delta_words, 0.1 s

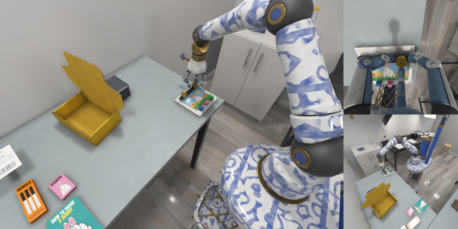R 124 598 672, 0 100 -1, 96 0 29, 34, tips 0 -26 147, 20 15 146, -21 14 146. Base. Camera 651, 1 78 62, 100 -2 0

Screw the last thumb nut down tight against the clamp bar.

R right 1 up 2 open 5t500498500i504499500m497500501 B500500500
